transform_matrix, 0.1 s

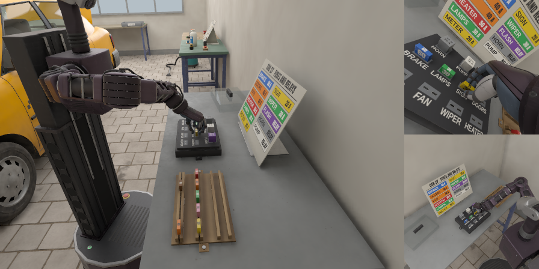R 469 24 59, 2 0 -100, 96 29 2, 15, tips 12 26 104, 20 54 105, 5 54 105, -9 36 48, -19 35 44. Base. Camera 698 -755 526, -22 83 -51, 97 24 -2
matrix: -0.287 0.958 0.018 0.469 0.958 0.287 0.004 0.024 -0.002 0.018 -1.000 0.059; gripper: 0.015; thumb: 0.012 0.026 0.104; index: 0.020 0.054 0.105; middle: 0.005 0.054 0.105; ring: -0.009 0.036 0.048; little: -0.019 0.035 0.044
base: 0.000 0.000 0.000

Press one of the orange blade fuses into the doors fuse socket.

matrix: -0.287 0.958 0.018 0.469 0.958 0.287 0.003 0.024 -0.002 0.018 -1.000 0.059; gripper: 0.016; thumb: 0.012 0.025 0.104; index: 0.019 0.053 0.105; middle: 0.005 0.053 0.105; ring: -0.009 0.034 0.053; little: -0.018 0.033 0.048
